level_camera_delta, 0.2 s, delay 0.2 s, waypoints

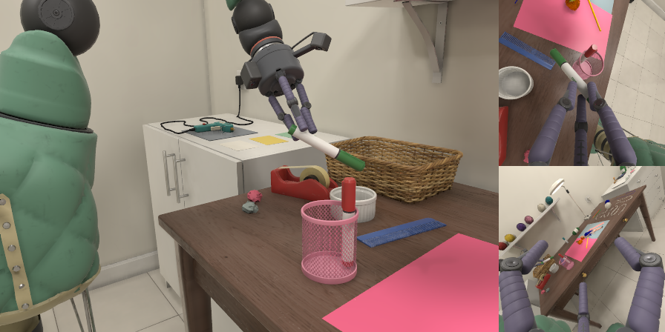R -323 4 207, 100 9 -3, -4 10 -99, 102. L 82 122 644, 30 75 -59, -18 -56 -81, 20. Camera 321, -1 27 96, 100 4 0

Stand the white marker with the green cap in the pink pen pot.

R500500500500500500500 L490470434471438554490
